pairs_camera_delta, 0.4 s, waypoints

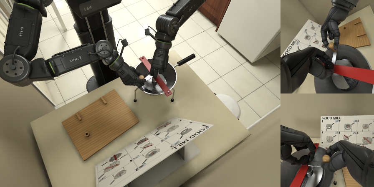R 8 -63 799, 64 16 75, 32 84 -45, 15, tips 13 24 104, 20 50 105, 6 54 105, -9 34 52, -17 33 47. L 66 -95 818, 2 46 89, 28 -85 44, 19, tips 13 -23 104, 21 -55 106, 5 -55 105, -8 -34 52, -17 -34 47. Base. Camera 857, -1 -47 -88

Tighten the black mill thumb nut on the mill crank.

R: position x=+0 y=+0 z=+0 grip=-15 thumb thumb_x=+1 thumb_y=+12 thumb_z=-3 index index_x=-1 index_y=-5 index_z=-1 middle middle_x=-1 middle_y=-7 middle_z=-2 ring ring_x=+0 ring_y=+0 ring_z=-3 little little_x=+0 little_y=+0 little_z=-3 | L: position x=+0 y=+1 z=-1 rotation rx=-0.1 ry=+16.6 rz=+32.3 grip=-14 thumb thumb_x=+3 thumb_y=-27 thumb_z=-11 index index_x=-3 index_y=+16 index_z=-6 middle middle_x=+0 middle_y=+12 middle_z=-5 ring ring_x=+0 ring_y=+0 ring_z=-2 little little_x=+0 little_y=+0 little_z=-2 | base forward=+0 left=+0 turn_left=+0.0
